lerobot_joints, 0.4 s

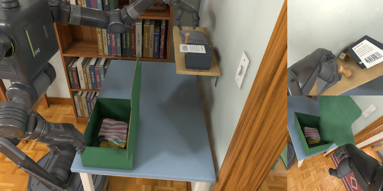R joints 43 106 -58 124 110 -38 -29, 316 -379 1035, 0 0 -100, 77 64 0, 44, tips 15 17 124, 21 76 125, 4 76 125, -13 77 121, -28 79 110. L joints 69 25 -21 71 27 -86 13, 668 316 1188, 17 2 -98, -98 -8 -17, 50, tips 15 -14 124, 21 -79 126, 4 -79 125, -12 -80 122, -28 -82 109. Torso joints 380. Base. Camera 616 -801 1623, -11 78 -62, 99 15 1
{"right_j1.pos": 43.4, "right_j2.pos": 105.7, "right_j3.pos": -58.1, "right_j4.pos": 124.0, "right_j5.pos": 109.9, "right_j6.pos": -38.2, "right_j7.pos": -29.2, "right_grip.pos": 46, "right_thumb_x.pos": 14.9, "right_thumb_y.pos": 17.4, "right_thumb_z.pos": 124.1, "right_index_x.pos": 21.0, "right_index_y.pos": 75.9, "right_index_z.pos": 125.1, "right_middle_x.pos": 3.8, "right_middle_y.pos": 76.4, "right_middle_z.pos": 125.3, "right_ring_x.pos": -12.8, "right_ring_y.pos": 76.5, "right_ring_z.pos": 121.4, "right_little_x.pos": -27.9, "right_little_y.pos": 78.8, "right_little_z.pos": 109.7, "left_j1.pos": 69.1, "left_j2.pos": 25.4, "left_j3.pos": -20.5, "left_j4.pos": 70.8, "left_j5.pos": 26.8, "left_j6.pos": -86.2, "left_j7.pos": 12.6, "left_grip.pos": 52, "left_thumb_x.pos": 15.0, "left_thumb_y.pos": -14.3, "left_thumb_z.pos": 124.3, "left_index_x.pos": 21.1, "left_index_y.pos": -79.0, "left_index_z.pos": 125.6, "left_middle_x.pos": 3.8, "left_middle_y.pos": -79.2, "left_middle_z.pos": 125.4, "left_ring_x.pos": -12.5, "left_ring_y.pos": -80.3, "left_ring_z.pos": 122.0, "left_little_x.pos": -27.7, "left_little_y.pos": -81.8, "left_little_z.pos": 109.4, "t1.pos": 380.2, "forward.pos": 0.0, "left.pos": 0.0, "turn_left.pos": 0.0}

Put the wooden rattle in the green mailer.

{"right_j1.pos": 43.4, "right_j2.pos": 105.7, "right_j3.pos": -58.1, "right_j4.pos": 124.0, "right_j5.pos": 109.9, "right_j6.pos": -38.2, "right_j7.pos": -29.2, "right_grip.pos": 46, "right_thumb_x.pos": 15.1, "right_thumb_y.pos": 17.1, "right_thumb_z.pos": 124.1, "right_index_x.pos": 21.0, "right_index_y.pos": 75.9, "right_index_z.pos": 125.1, "right_middle_x.pos": 3.8, "right_middle_y.pos": 75.9, "right_middle_z.pos": 124.6, "right_ring_x.pos": -12.8, "right_ring_y.pos": 76.7, "right_ring_z.pos": 121.4, "right_little_x.pos": -27.8, "right_little_y.pos": 78.9, "right_little_z.pos": 109.7, "left_j1.pos": 67.9, "left_j2.pos": 25.4, "left_j3.pos": -20.5, "left_j4.pos": 70.4, "left_j5.pos": 26.6, "left_j6.pos": -84.7, "left_j7.pos": 12.5, "left_grip.pos": 46, "left_thumb_x.pos": 15.0, "left_thumb_y.pos": -16.8, "left_thumb_z.pos": 124.3, "left_index_x.pos": 21.1, "left_index_y.pos": -76.0, "left_index_z.pos": 125.6, "left_middle_x.pos": 3.8, "left_middle_y.pos": -76.6, "left_middle_z.pos": 125.4, "left_ring_x.pos": -12.5, "left_ring_y.pos": -77.3, "left_ring_z.pos": 122.0, "left_little_x.pos": -27.7, "left_little_y.pos": -80.1, "left_little_z.pos": 109.4, "t1.pos": 380.2, "forward.pos": 0.1, "left.pos": -0.1, "turn_left.pos": 0.0}
